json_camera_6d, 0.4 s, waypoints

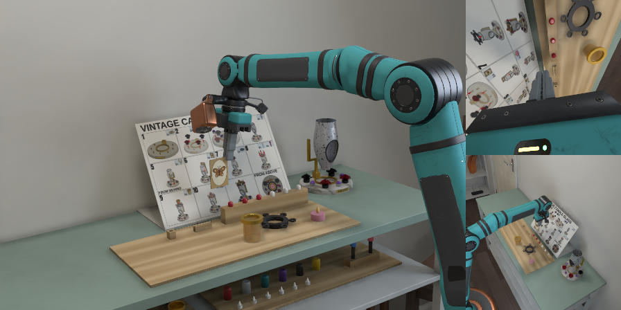R -12 2 1655, -11 98 17, 59 20 -78, 1. Camera 1424, -4 -96 -27
{"arm": {"position": [-0.012, 0.002, 1.655], "rotation": [0.800, -0.015, 0.599, 0.590, 0.198, -0.783], "gripper": 0.001}}

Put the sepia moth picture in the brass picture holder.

{"arm": {"position": [0.084, -0.085, 1.753], "rotation": [0.740, -0.040, 0.672, 0.667, 0.177, -0.724], "gripper": 0.000}}
